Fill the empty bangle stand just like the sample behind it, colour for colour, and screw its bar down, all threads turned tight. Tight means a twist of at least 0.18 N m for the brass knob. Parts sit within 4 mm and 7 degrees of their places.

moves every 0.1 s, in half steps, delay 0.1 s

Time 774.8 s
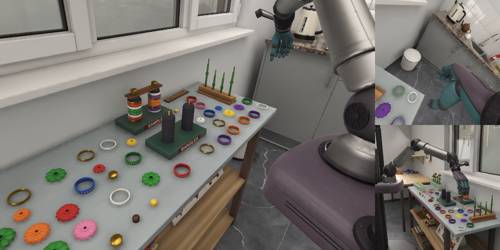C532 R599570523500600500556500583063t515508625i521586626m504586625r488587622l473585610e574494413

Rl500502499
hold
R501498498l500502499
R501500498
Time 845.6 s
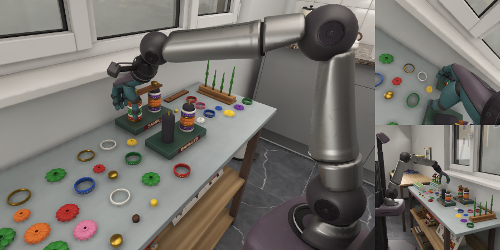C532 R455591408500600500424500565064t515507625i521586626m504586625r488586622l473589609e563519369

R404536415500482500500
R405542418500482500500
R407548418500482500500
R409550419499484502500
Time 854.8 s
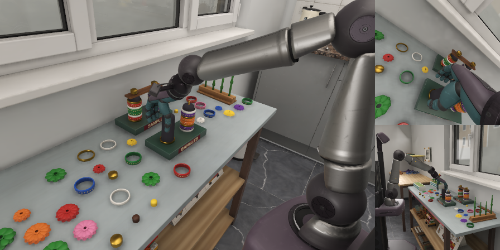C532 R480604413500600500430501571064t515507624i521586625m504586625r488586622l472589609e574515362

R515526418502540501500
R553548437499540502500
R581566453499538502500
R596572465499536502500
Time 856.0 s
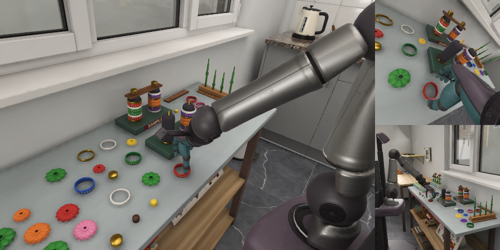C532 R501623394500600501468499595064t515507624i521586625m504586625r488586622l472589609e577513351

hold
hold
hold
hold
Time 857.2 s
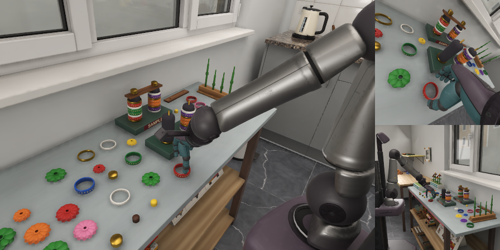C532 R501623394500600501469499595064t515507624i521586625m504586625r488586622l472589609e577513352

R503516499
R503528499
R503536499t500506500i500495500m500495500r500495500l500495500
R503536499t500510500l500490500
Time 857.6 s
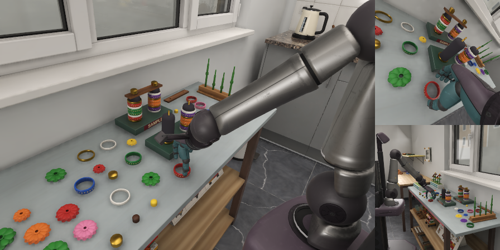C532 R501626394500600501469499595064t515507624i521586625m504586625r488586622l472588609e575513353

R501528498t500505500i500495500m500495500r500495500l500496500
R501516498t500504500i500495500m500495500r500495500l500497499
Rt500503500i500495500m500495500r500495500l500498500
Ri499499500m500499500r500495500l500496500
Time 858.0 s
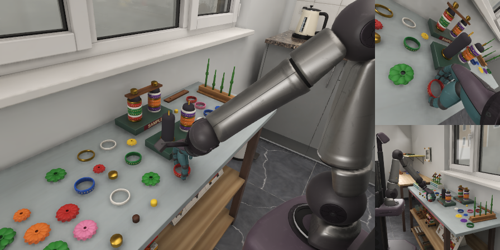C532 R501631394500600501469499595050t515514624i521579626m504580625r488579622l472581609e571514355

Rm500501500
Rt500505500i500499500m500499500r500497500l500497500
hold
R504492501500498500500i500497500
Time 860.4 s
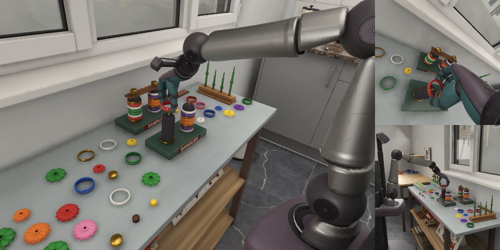C532 R487591425500600500445500584048t515515624i521578626m504579625r487574622l472576609e576514357

R502532501
R503544499
R503552499
R503558499
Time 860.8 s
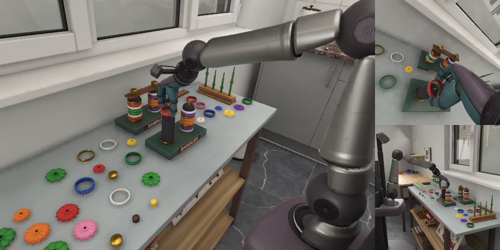C532 R487597426500600500445500584048t515515624i521578626m504579625r487574622l472576609e574514358

R503566499
R503576499t499504500m500499500
R503576499
R503570499t499503500i500499500
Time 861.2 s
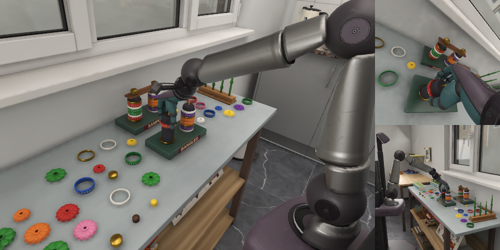C532 R487609425500600500445500584049t515515624i521578626m504579625r487574622l472576609e571515361

R503552499t500501500m500499500
R503534499t501499500i500501500m500501500r500501500l500501500
R502518501t501497500i500503500m500503500r500504500l500504500
Rt501495500i500506500m500505500r500506500l500506500
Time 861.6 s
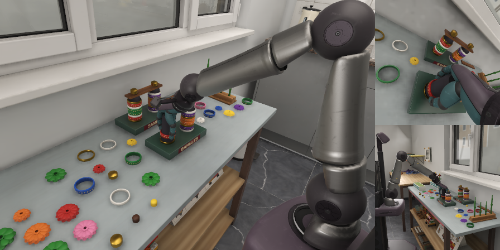C532 R487618425500600500445500584050t515514624i521579626m504580625r487574622l472576609e566517363

Rt500493500i500508500m500506500r500512500l501509500
R503500499i500505500l501507500
Rt500497500
Rl500502500
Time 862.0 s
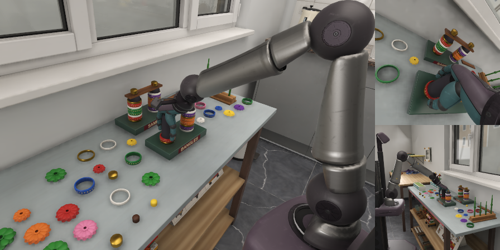C532 R487618426500600500445500584063t515507625i521586626m504586625r487586622l473586609e566517364

R503494499l500502500
R501482498
R497462497500498500500
R489440496500494500500
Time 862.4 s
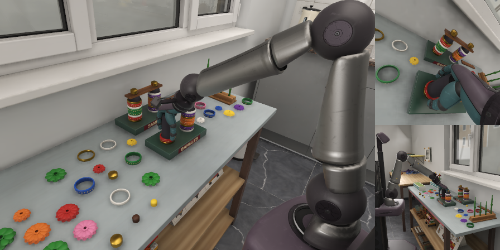C532 R487617425500600500445500584064t515507624i521586626m504586625r487587622l473589609e566517363

R472440497500490500500
R447458495500488500500
R423488491500488500500l500501500
R403514489500486500500
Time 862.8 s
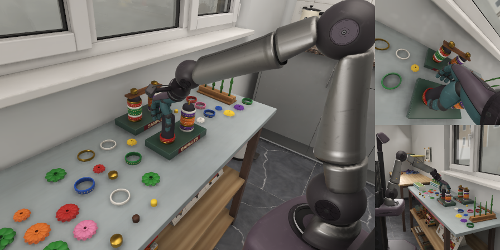C532 R481609425500600500441500581064t515507624i521586626m504586625r487587622l473589609e568516363

R392530487502486501500
R387538485502484501500
R387540485501484503500
R387540485499486502500
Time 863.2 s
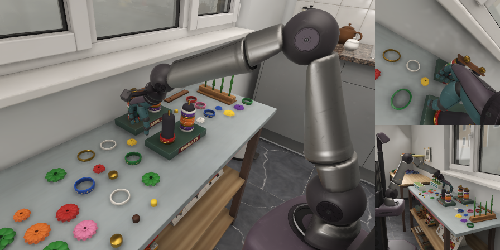C532 R462614423501600500434500575064t515507624i521586626m504586625r487587622l473588609e556522369

R391540487499486502500e422560537
R396538489500486500500e425562534
R413532490501488503500e438556528
R437522492501492503500
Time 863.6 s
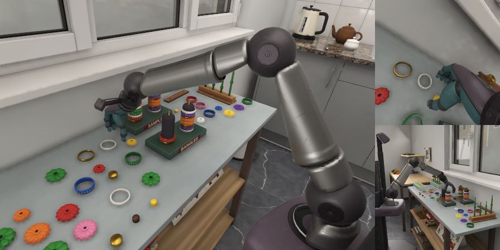C532 R443621421501600500428501569064t515507624i521586626m504586625r487587622l473588609e542532376

R461512496
hold
R494500498500498500500
hold
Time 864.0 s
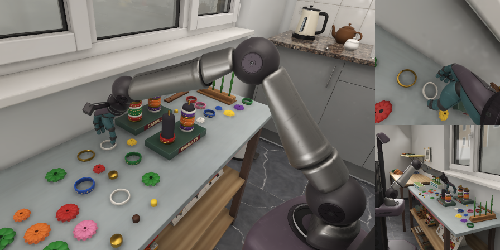C532 R436623420500600500426500567064t515507624i521586626m504586625r487587622l473588609e536537378

hold
hold
R503506499
R503516499
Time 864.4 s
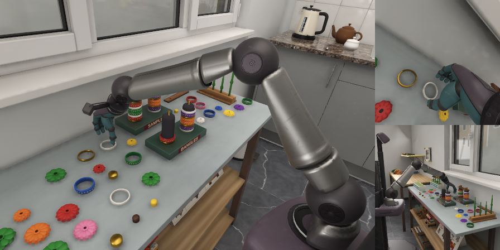C532 R435623420500600500425500567064t515507624i521586626m504586625r487587622l473588609e536538378

R503532499
R503544499t500506500i500495500m500494500r501494500l500497500
R504542499t500502500i500501500m500499500r501495500l500495500
R503534499t500504500i500499500m500499500r500495500l500495499
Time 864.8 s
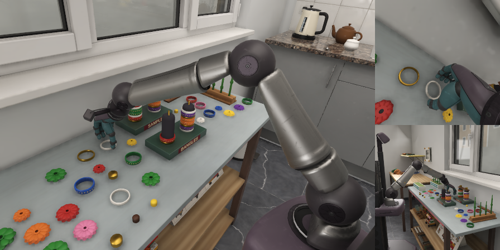C532 R435629420500600500425500567059t515509625i521584626m504584625r487584622l473585610e535539378

R503518499t500504500i500496500m500495500r500495500l499497498
Ri500496500m500495500r500495500l499497498
R499508502m500495500
R496508507t500505500i500496500m500496500
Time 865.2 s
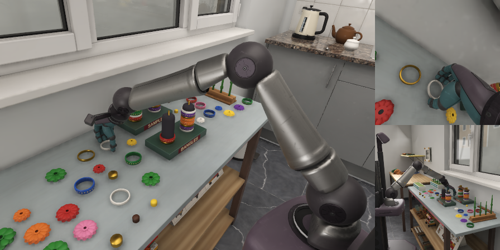C532 R435631420500600501425499567056t515510625i521583626m504580625r488578622l472580609e533540378

R496504507i500496500
R499500504t500501500i500499500m501500500r500498500l500498500
Rt500504500m500499500r500497500l500497500
hold
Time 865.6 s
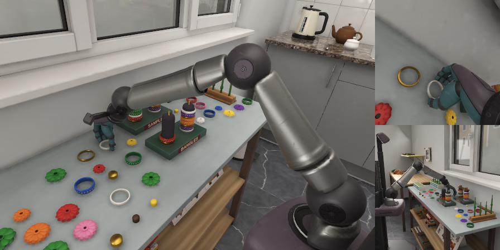C532 R434631421500600500425500567052t515511625i521578626m504578625r488576622l472578609e533541379

Rt500506500i500501500m500497500r500497500l500498500
Ri501500500l500498500
hold
Ri500498500
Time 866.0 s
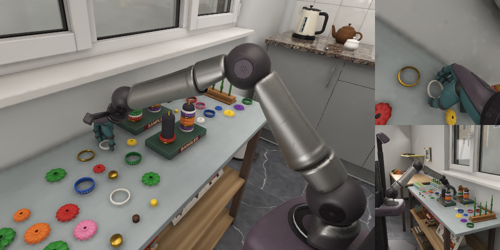C532 R434631421500600500425500567051t515512625i521579626m504579626r488573622l472575609e533541379

hold
hold
R503486499
R506466500
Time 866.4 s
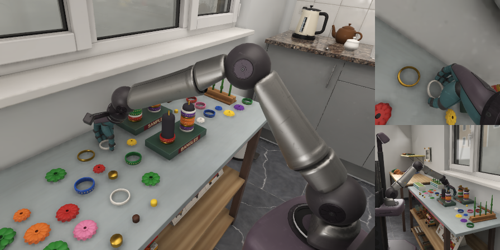C532 R434631421500600500425500567051t515512625i521578626m504579626r488573622l472575609e533541379

R515432501
R530406504
R553394505
R578396507
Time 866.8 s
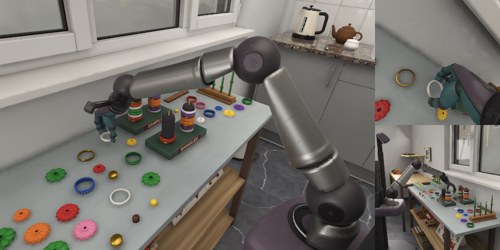C532 R437620421500600500426500567051t515512625i521578626m504579626r488573622l472575609e537537378

R595404506
R603408507
R605410508
R607412508
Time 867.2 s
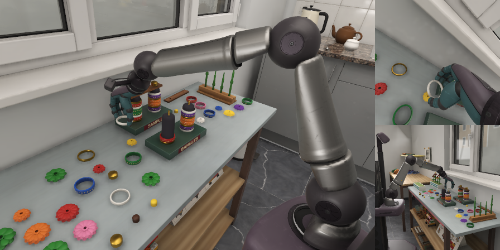C532 R453604423500600501426499567051t515512625i521578626m504579626r488573622l472575609e552526375

R609418509
R611428508
R617456510
R615484509
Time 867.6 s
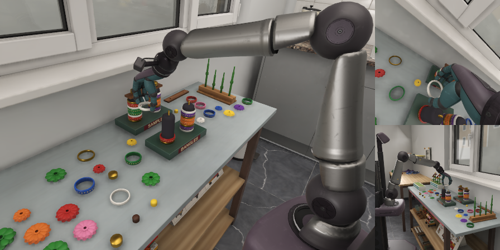C532 R471590424500600501426499567051t515512625i521578626m504579626r488573622l472575609e568518368

R594506508
R566514505
R535512501
hold
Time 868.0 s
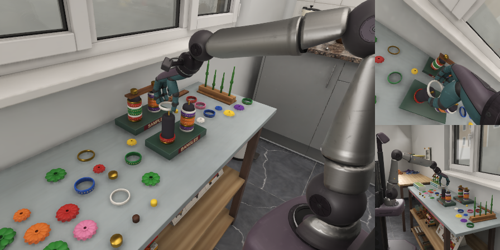C532 R486591425500600500426500567051t515512625i521578626m504579626r488573622l472575609e578514361

hold
hold
R502506501
R502514501
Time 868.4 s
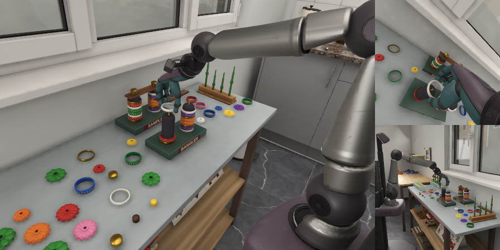C532 R487591425500600500425500567051t515512625i521578626m504579626r488573622l472575609e579514360

R501530503
R501544503
R502552501
R503556499
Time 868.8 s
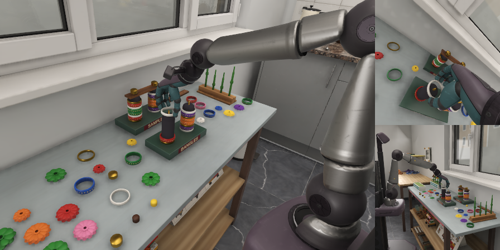C532 R487597426500600500426500567051t515512625i521578626m504579626r488573622l472575609e578514361

R503564499
R502574501
R502574501
R503568499t499503500
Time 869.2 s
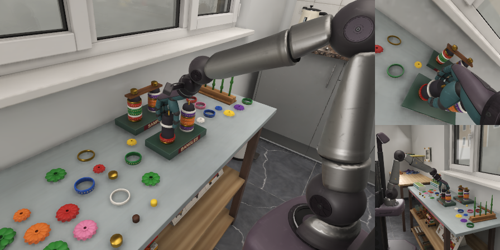C532 R487609426500600500426500567051t515512625i521578626m504579626r488573622l472575609e575515365

R504552499t500501500m500499500
R504536499t500499500i500501500m500501500r500501500l500501500
Rt500497500i500504500m500504500r500504500l500504500
Rt500495500i500506500m500505500r500506500l500506500
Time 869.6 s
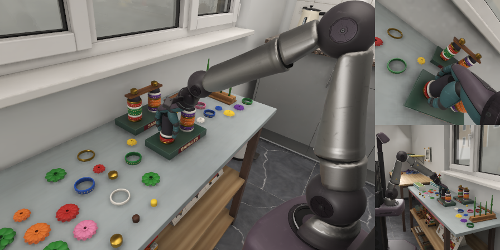C532 R487618426500600500425500567052t515511625i521578626m504580626r488573622l472575609e571517368

Rt500495500i500508500m500507500r500513500l500512500
Rt500497500
Rt500499500i500503500
Rl501502500
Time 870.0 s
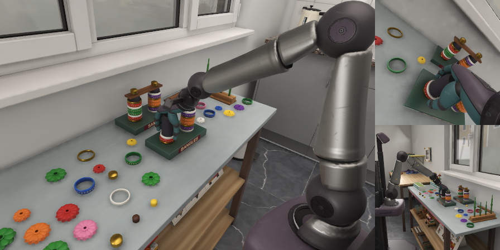C532 R487618426500600500425500567064t515507625i521586626m504586626r488586622l472588609e571517368

R501492498
R501478498t500501500
R497460495500498500500
R489442490500496500500
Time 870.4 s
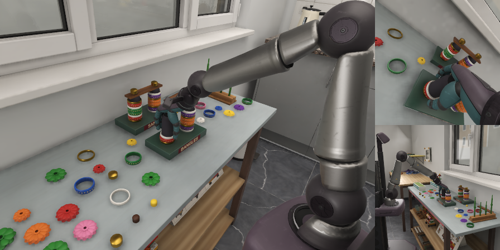C532 R487616425500600500426500567065t515507625i521586626m504587626r488587622l473589609e571517368

R472450476500494500500
R453478459500492500500
R433514442500490500500e466508512
R422542432500488500500
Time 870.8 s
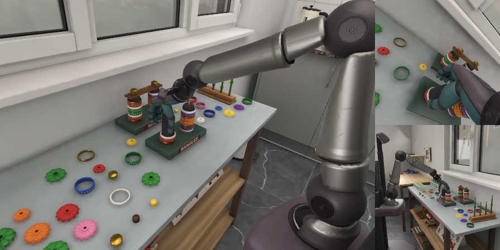C532 R481610421500600500423500564064t515507625i521586626m504587626r488587622l473589609e573516366

R417554428499488502500
R419558427499490502500
R430550437499492502500
R449538451502494501500
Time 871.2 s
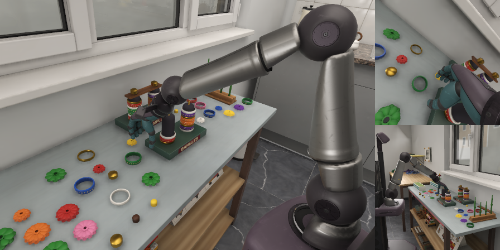C532 R467619409500600500419500559064t515507625i521586626m504587626r488587622l473589609e562519368

R470522471502496501500
R486510485
hold
hold
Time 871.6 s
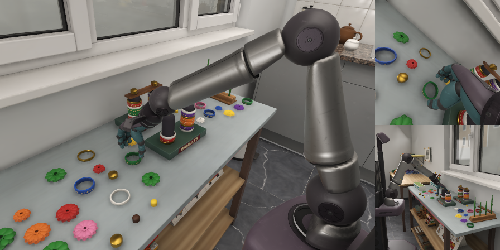C532 R461623404500600501418500557064t515507625i521586626m504587626r488587622l473589609e555521367

hold
R502506501
R503514499
R503528499
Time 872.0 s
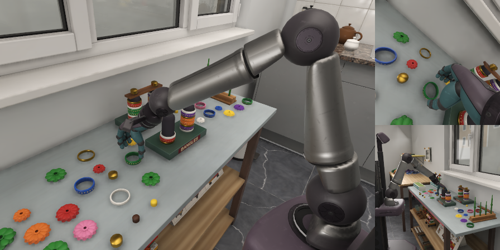C532 R461624404500600501418500557064t515507625i521586626m504587626r488587622l473589609e555522367

R503538499t500504500i500495500m500494500r500494500l500495500
R503538499t500510500i500490500m500489500r500490500l500490500
R503530499i500495500m500495500r500495500l500494500
Rt500503500i500495500m500495500r500495500l500497500
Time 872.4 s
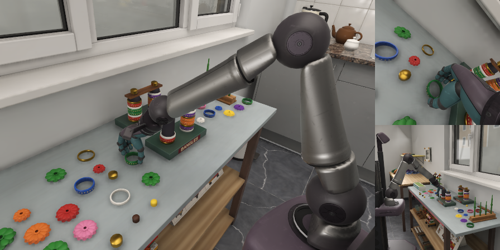C532 R461630404500600501418500557052t515513625i521580626m504580626r488580622l473581610e551523367

R503506499t500499499i500499499m500498499r500494500l500495500
Rt500500499i500498500m500496499
Rt500503499i500498499r500495500l500495500
Rt500504500i500498500l500497500
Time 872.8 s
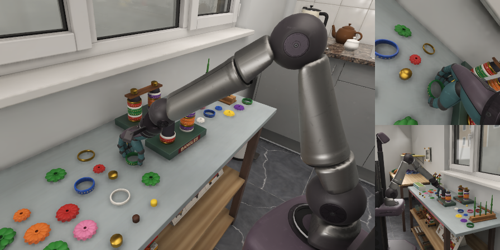C532 R461631404500600501418500557050t515513624i521578625m504578625r488574622l473576609e550524367

Rt500504500i500498500
R502490501r500499500
R502476501
R505450504
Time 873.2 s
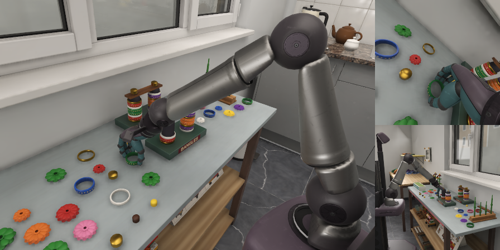C532 R461631404500600501418500557049t516513624i521577625m504578625r488572622l473574610e550524367

R511418506499502502500
R522394516500506500500
R535382527498508499500
R545380536498508499500
